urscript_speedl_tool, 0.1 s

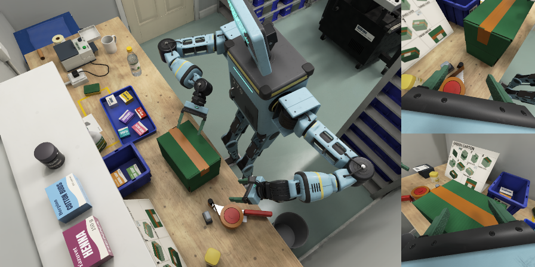R -81 1141 655, -34 44 -83, -93 -28 23, 89. L 129 1190 380, -71 67 22, 46 21 86, 88. Base. Camera 1398, -2 87 49, 100 2 0

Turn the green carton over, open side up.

speedl(in_tool([-0.096, 0.125, -0.061, 0.77, 0.15, -0.85]), a=5) # right
rq_move(47) # right
speedl(in_tool([0.178, -0.032, 0.039, -0.13, 0.26, 0.66]), a=5) # left
rq_move(45) # left
set_base([0.000, 0.000, 0.00])
